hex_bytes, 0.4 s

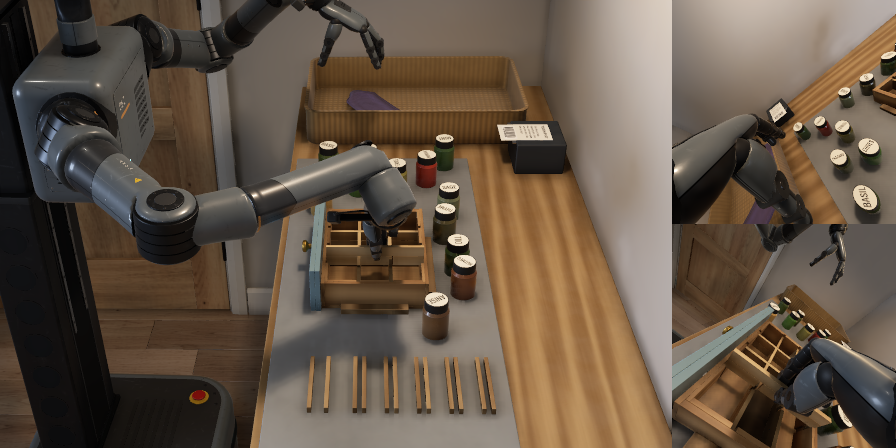R 55 938 1353, 0 100 10, 2 -10 99, 0, tips 16 39 124, 24 54 126, 6 55 124, -14 42 56. L 16 778 1831, 0 100 0, -100 0 5, 96, tips 17 13 122, 29 -106 123, 6 -107 125, -18 -107 121. Camera 1034, -1 55 84, 100 2 0

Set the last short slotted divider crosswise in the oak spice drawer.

7FE7F58148008007FFFFF8008008008008008008008008008008008007FF8018008008007FF000800800800800800800800800800800800800
